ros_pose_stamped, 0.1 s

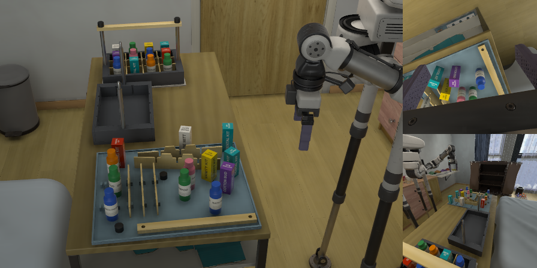R 437 367 286, 0 0 -100, 0 100 0, 110. Base. Camera 618 1346 959, 4 -81 -58, -100 -6 0
pose: {position: {x: 0.4372, y: 0.3673, z: 0.2857}, orientation: {x: 0.000, y: 1.000, z: 0.000, w: 0.000}}
gripper: {position: 0.1100}
base: {forward: 0.0000, left: 0.0000, turn_left: 0.000}

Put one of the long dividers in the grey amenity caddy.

pose: {position: {x: 0.4370, y: 0.3670, z: 0.2859}, orientation: {x: 0.000, y: 1.000, z: 0.000, w: 0.000}}
base: {forward: 0.0453, left: -0.0291, turn_left: 0.076}
